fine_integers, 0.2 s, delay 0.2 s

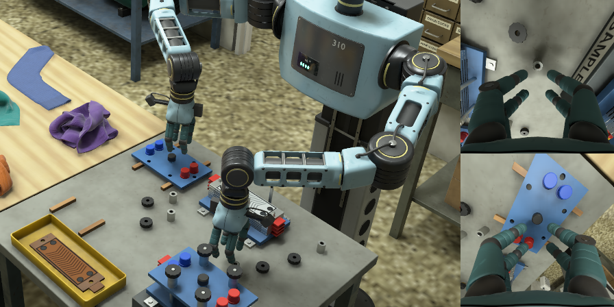R 376 -223 83, 0 1 -100, -85 -53 0, 30, tips 19 -23 132, 19 23 131, -19 23 131, -19 -23 131. L 550 113 61, 0 0 -100, 94 35 0, 28, tips 19 22 131, 19 -22 131, -19 -22 131, -19 22 131. Base. Camera 1441 819 1125, -63 -52 -58, -68 73 9
37611,-22300,8299,-27484,15157,86,3003,1860,-2316,13151,1857,2307,13140,-1857,2290,13131,-1857,-2278,13117,55002,11266,6100,17953,25775,64,2815,1863,2237,13118,1857,-2198,13093,-1857,-2200,13086,-1857,2195,13092,0,0,0

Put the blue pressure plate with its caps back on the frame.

37571,-22545,6975,-27726,14820,-68,3055,1860,-2270,13175,1857,2334,13157,-1857,2339,13148,-1857,-2275,13128,55020,11313,6084,17950,25770,43,2824,1863,2231,13121,1857,-2270,13111,-1857,-2228,13094,-1857,2222,13100,16,1,0
